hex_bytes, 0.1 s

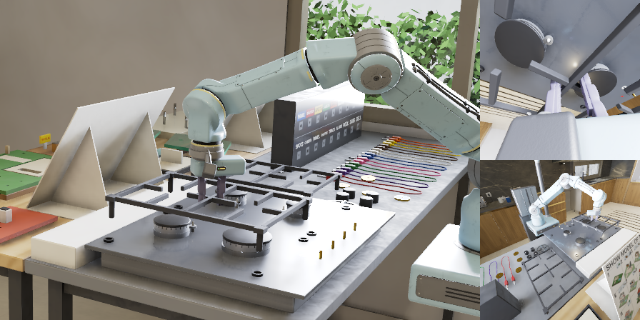R -48 455 1544, 0 100 1, 95 -1 32, 27. Base. Camera 585, 1 23 97, 100 -5 0

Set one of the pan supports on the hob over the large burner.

7DC7EB864800800800FFF800800800
